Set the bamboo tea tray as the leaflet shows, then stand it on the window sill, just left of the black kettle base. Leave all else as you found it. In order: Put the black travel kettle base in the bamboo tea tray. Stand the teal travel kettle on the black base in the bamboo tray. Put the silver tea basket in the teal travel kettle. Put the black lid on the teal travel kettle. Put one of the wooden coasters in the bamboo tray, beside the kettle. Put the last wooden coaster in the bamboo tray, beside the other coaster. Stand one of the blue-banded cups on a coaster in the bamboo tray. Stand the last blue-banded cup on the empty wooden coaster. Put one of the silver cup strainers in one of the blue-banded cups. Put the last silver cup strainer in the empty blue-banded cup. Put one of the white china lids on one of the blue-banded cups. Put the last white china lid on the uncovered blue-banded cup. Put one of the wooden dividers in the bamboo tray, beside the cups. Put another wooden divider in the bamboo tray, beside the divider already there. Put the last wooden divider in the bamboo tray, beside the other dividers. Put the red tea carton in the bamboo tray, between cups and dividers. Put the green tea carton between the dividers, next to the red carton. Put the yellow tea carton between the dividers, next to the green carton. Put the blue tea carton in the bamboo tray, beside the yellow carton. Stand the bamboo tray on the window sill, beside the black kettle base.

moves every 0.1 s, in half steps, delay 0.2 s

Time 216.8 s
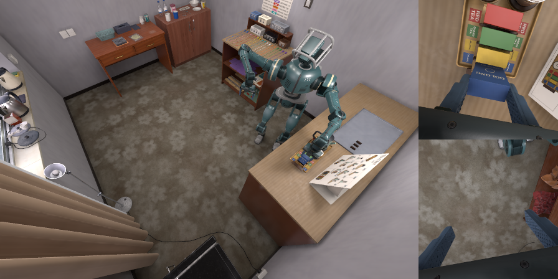C558 R575777540501600500585499448110e570712614 L674796393501600500562499422055e723744448

L500548500
L500548498
L500540500
L500528500
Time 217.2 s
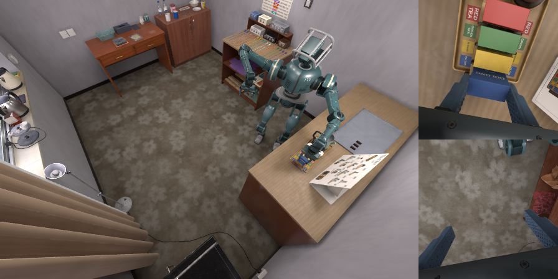C558 R575777540501600500585499448110e570712614 L674805392501600500562499422055e723749449

L502514500
L500504500
hold
L500500500
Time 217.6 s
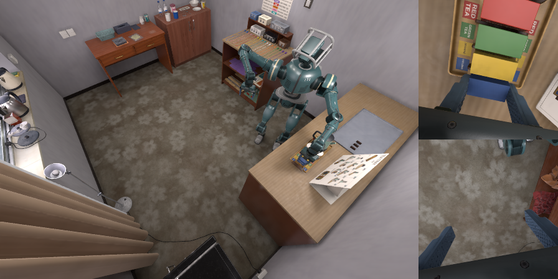C558 R575777540501600500585499448110e570712614 L674809392501600500562499422055e722751449

L500500500500500500510
L500500500500500500509
hold
hold
hold
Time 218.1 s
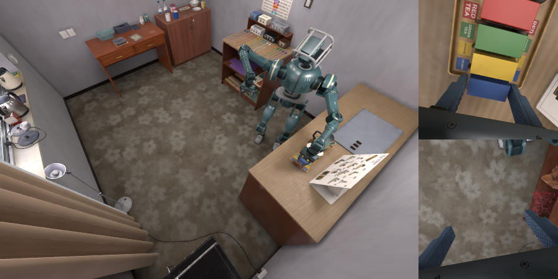C558 R575777540501600500585499448110e570712614 L674809392501600500562499422064e722751449

hold
R500500500498490500500 L500488500
R500500500498478502500 L500472500500500500540e501480496
R500500500496470503500 L500458500500500500540
R500500498496466501500 L502452500500500500540
R500500498496464501500 L502448500500500500532
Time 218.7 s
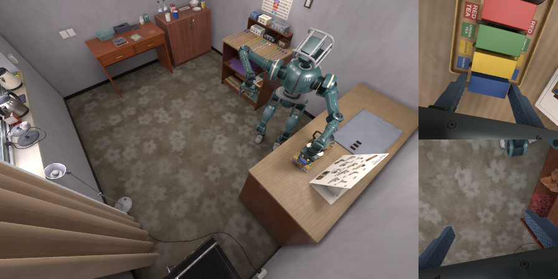C558 R575777540500600498591500458110e570714616 L674805392501600500562499422073e723747449

R500500498494464503500 L500444500
R500500500494464503500 L500444500
R500500498496464501500 L500446500
R500500498496464501500 L500452502
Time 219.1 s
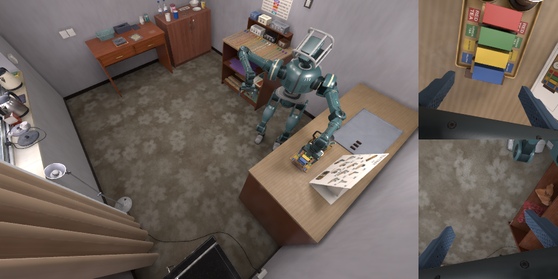C558 R575777540499600494599500484110e569719618 L674793392501600500562499422109e723742448

R502500498496466501500 L500458500
R502498500496472501500 L500464500
R500498500496478501500 L500470500
R500500500498488500500 L500484500
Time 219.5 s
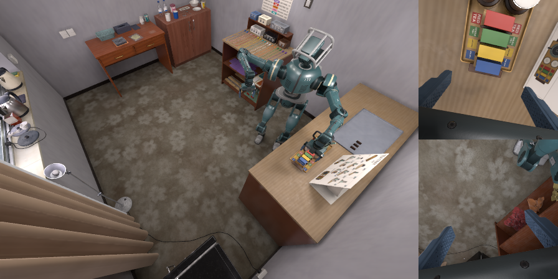C558 R575777539501600491599500510110e569724619 L674783392501600500562499422109e722737449

hold
L500500500
hold
hold
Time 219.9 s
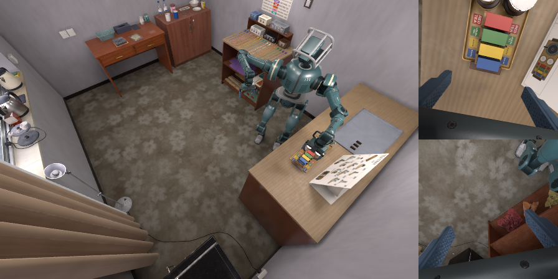C558 R576777539502599490598500518110e568726620 L674780392501600500562499422109e722736449

B500498504
B501496512
B502493521
B503489529
B503486537
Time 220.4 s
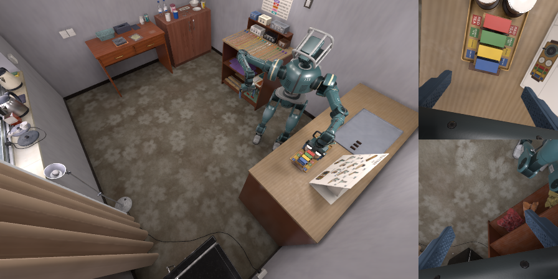C558 R575777537502599490598500520110e565726616 L677780393501600500564499423109e724736450

B504484545
B505481552
B505479558
B506477564
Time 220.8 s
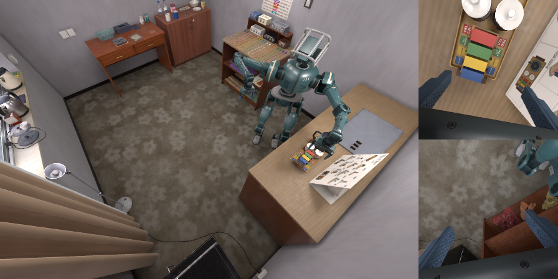C558 R573777525503599490595500532110e553726601 L692780394501600500573499432109e732736457

B507476568
B507474573
B508472577
B508472579
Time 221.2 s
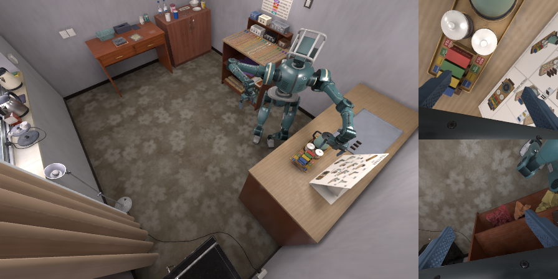C558 R573777505505599491587500550110e538725574 L716780400501600500585499447109e743736471

B508471581
B508471581
B509471581
B509472580
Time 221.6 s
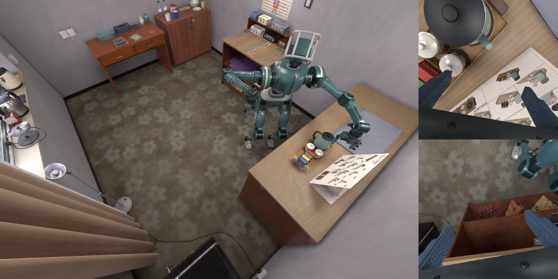C558 R579777480507600493572500570110e527725539 L742780413501600500595499470109e752736489

B508472578
R502500500 B507473575
B507475571
B507477566
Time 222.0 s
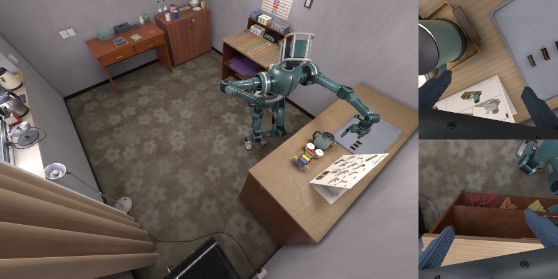C558 R590777458508600495553500585110e526725503 L765780433501600501600499494109e756736508

B506478561
B505480555
B504482549
B503485542
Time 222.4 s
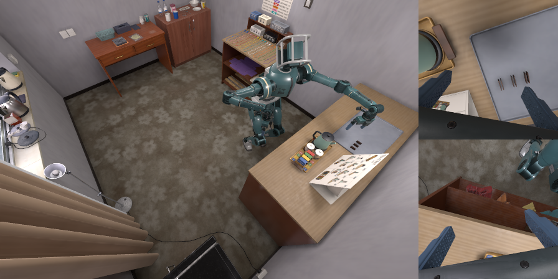C558 R603777443509600496535500594110e531725475 L780780452500600501599499514109e756736524

B503488534
B502491525
B501494517
B501497509
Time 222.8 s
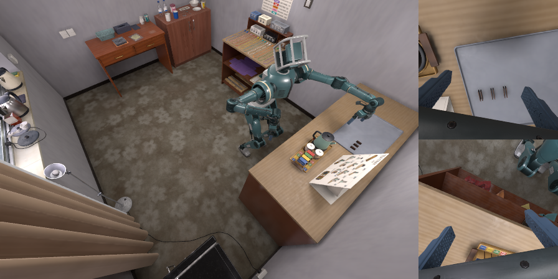C558 R612777435510599497523500597110e537725460 L786780466500600501597499525109e754736533

B502497502
B506492499
B511484499
L497500496502500500500 B516476500
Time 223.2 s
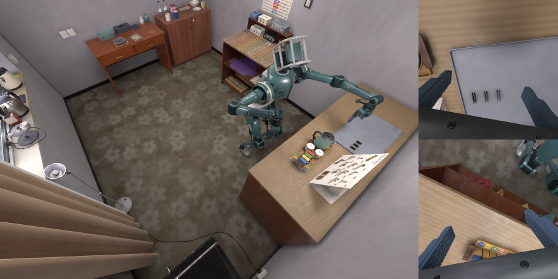C558 R614776433510599497521500598110e537725456 L787780468500600501596500528109e753736532

B519471500
B520469500
B520470500
B519473500
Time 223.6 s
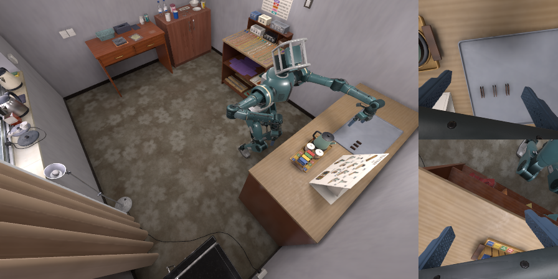C558 R609777421510599497521500598110e532725443 L783780455500600501596499527109e748736518

B515477500
B511484500
B505492500
hold
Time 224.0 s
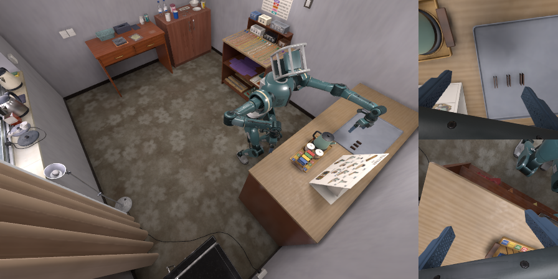C558 R605777408510599498521500598110e528725431 L778780442500600502596499527109e744736507

L503500504
hold
hold
hold
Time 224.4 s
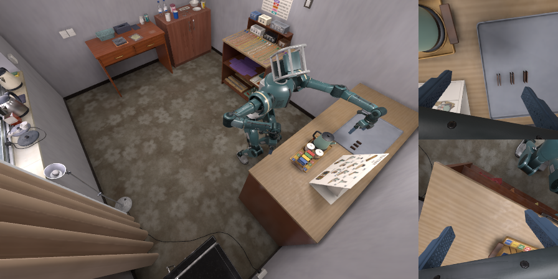C558 R604777407510599497521500598110e528725431 L778780441500600501596499527109e744736507

hold
R508496497500496500500 L492488503496508499500
R517492493500492500500 L483478507490518499500
R527498490500488498500 L477480511486526500500
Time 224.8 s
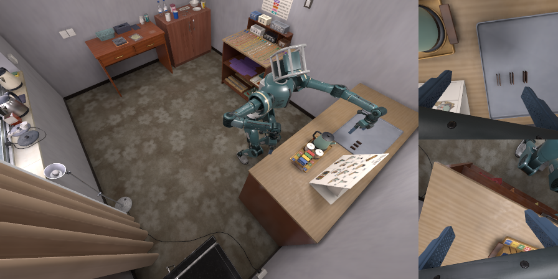C558 R605776406510599498520500598110e528723431 L777779441501600500597499525109e745736508

R536506487499484496500 L471488512484530498500
R542514484501482496500 L467492511482532501500
R544518483502480498500 L467494511482534503500
R544520482500480498500 L469496511482532503500
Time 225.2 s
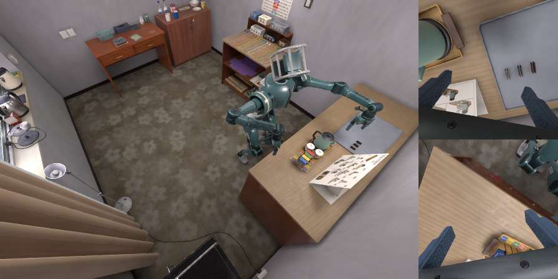C558 R612777403512599499509500600110e535712428 L771776443500599488600500503109e751739520

R544522482499480496500 L467496511482532505500
R544522483501480496500 L466496513483532507500
R544522483501482496500 L466498513483532507500
R544524482499482496500 L468500513485532506500
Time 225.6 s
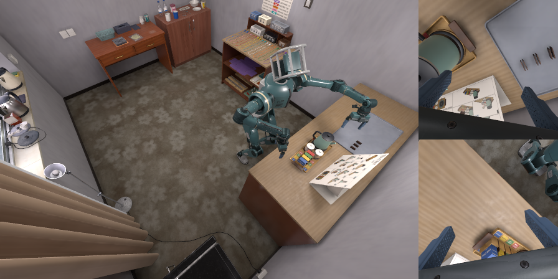C558 R622782399513599501494500600110e546707422 L763775446493597476598502479109e754742530

R544526482499480496500 L466500513485532508500e505510534
R542526484501480496500 L466498513485532510500e504506530
R542526484501482496500 L466498513485532510500
R544526482499482496500 L464500513485532510500
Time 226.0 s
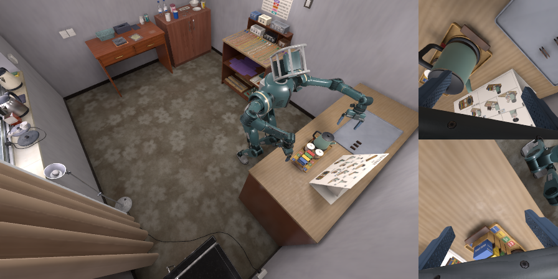C558 R632787395515599504479500598110e557706416 L756775449480592467589503455109e755745538

R544526482499480496500 L464500515486532512500
R544526483501480496500 L464498515488534514500
R544526483502480498500 L464500515488534514500
R544526482502480498500 L464500517490532514500
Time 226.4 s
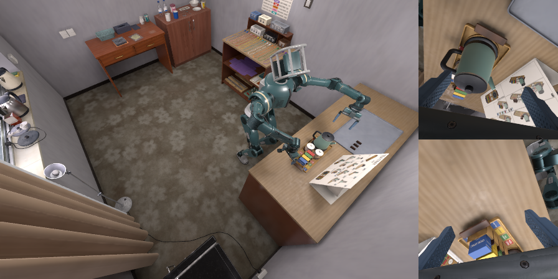C558 R641793392517598507465500594110e568709411 L748774452464586465575505434109e755748542

R542528482501482496500 L464500517490532516500
R540528484501482496500 L464500517492532515500
R540526484500482498500 L464500517492532515500
R538524486500484498500 L464500519492532515500
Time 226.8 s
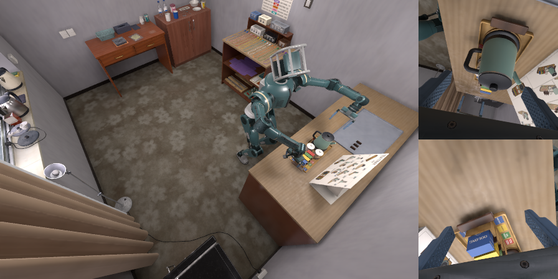C558 R651799388518598511451499587110e578714407 L740774456446579470556506417109e755752543

R532522487502486498500e540516494 L465502521494532517500
R527518488502488498500e540506498 L468500519496530517500
R523514491500490498500e537496503 L472500516496526515500
R515510494500494498500e527496502 L478500513497520510500
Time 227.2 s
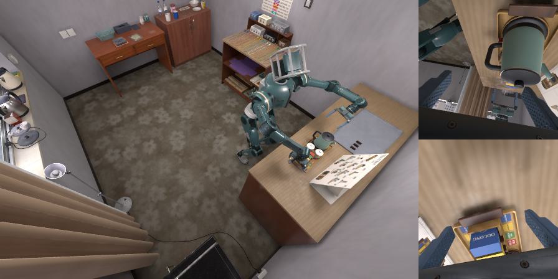C558 R658804385517598513442499581110e587718406 L732774460431570481534507406109e754755541

Re510494503 L485500510499514506500
L493500505501508504500
hold
hold
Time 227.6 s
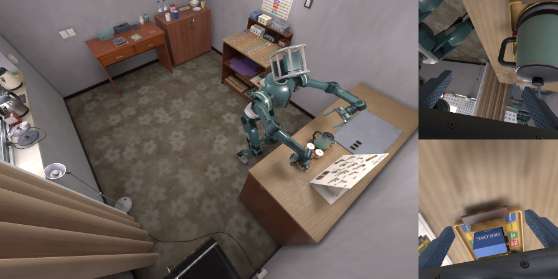C558 R660805384518597514439500580110e591717406 L729774462425566488523508403109e754756540

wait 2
R495498497
R491492491498500500500
R482486484496502503500
R473480478494506503500
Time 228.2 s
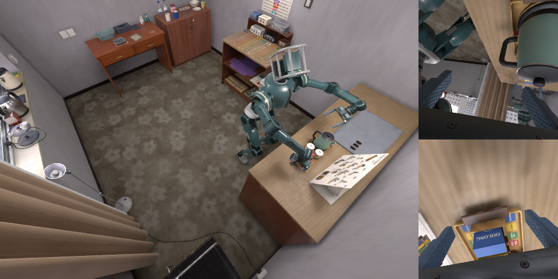C558 R659805383518597513440500580110e590716406 L729775462425565488522508403109e754756539

R465474471494508503500
R457470468493510505500e477474509
R450466465493510505500e474466514
R442460464493512505500
